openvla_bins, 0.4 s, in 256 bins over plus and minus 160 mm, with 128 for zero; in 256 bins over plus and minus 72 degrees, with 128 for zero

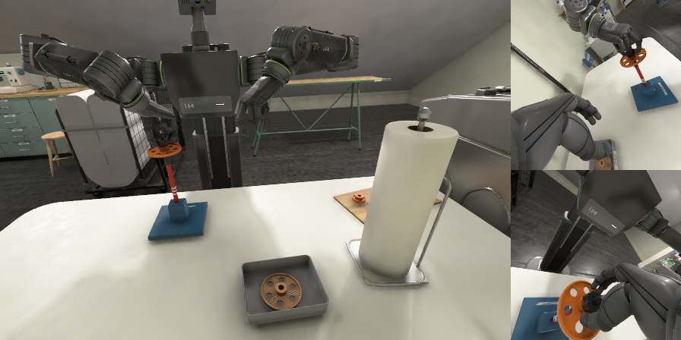R -253 -81 640, 4 89 45, 52 -40 75, 38, tips 12 14 104, 20 65 105, 5 65 106, -8 34 55, -18 33 50. L -2 -98 558, 4 89 45, 83 -28 48, 38, tips 13 -14 105, 20 -64 106, 5 -64 105, -9 -34 56, -18 -32 50. Base. Camera 487, -4 -89 -45

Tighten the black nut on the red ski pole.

128 128 128 128 130 129 92 128 132 128 128 124 128 128 123 127 128 128 128 128 128 128 128 128 128 128 128 128 121 128 128 128 128 128 128 128 128 128 128 128 128 128 128 128 128 128 128
